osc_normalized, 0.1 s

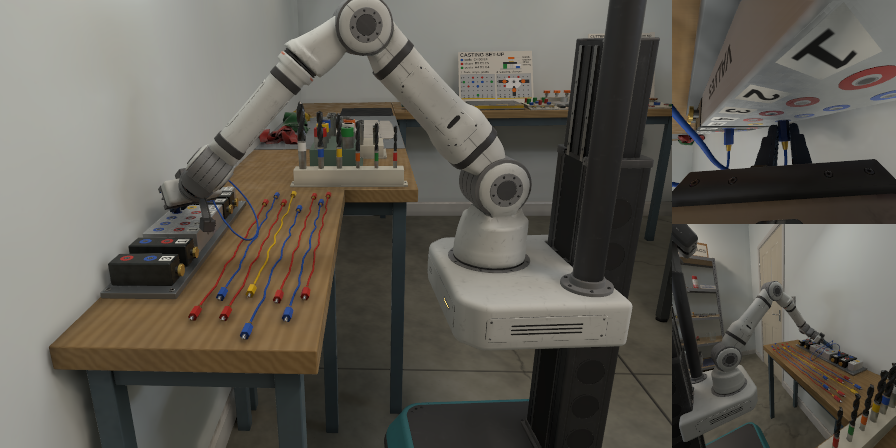R 721 -95 74, 50 -69 -52, 81 59 0, 14. Base. Camera 397 1028 411, -2 -94 -33, -100 3 -2

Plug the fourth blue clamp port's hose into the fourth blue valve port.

[0.000, 0.000, 0.000, 0.000, 0.000, 0.000, 0.49, 0.000, 0.000, 0.000]
